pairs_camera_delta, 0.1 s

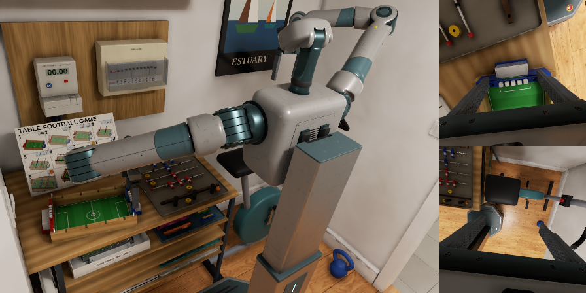R 311 -340 1597, -14 84 53, 81 -21 54, 128. L -376 213 1423, -14 83 54, 41 54 -73, 111. Base. Camera 1903, 14 -83 -53

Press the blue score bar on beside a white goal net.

R: position x=+0 y=+0 z=+0 rotation rx=+0.1 ry=+0.0 rz=+0.0 | L: position x=+2 y=-9 z=-6 grip=-10 | base forward=+0 left=+0 turn_left=+0.0
